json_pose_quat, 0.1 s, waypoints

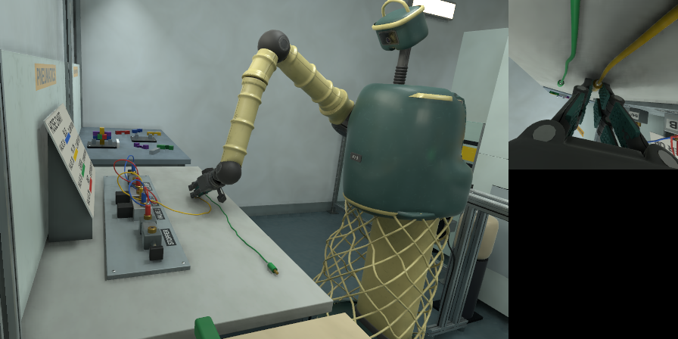R 757 -223 31, 23 -81 -53, 96 28 -1, 14. Camera 1126 1015 448, -43 -87 -24, -90 42 10
{"arm": {"position": [0.757, -0.223, 0.031], "rotation": [0.384, 0.525, 0.701, -0.292], "gripper": 0.014}}

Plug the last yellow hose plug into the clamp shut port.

{"arm": {"position": [0.757, -0.224, 0.035], "rotation": [0.381, 0.527, 0.700, -0.295], "gripper": 0.000}}
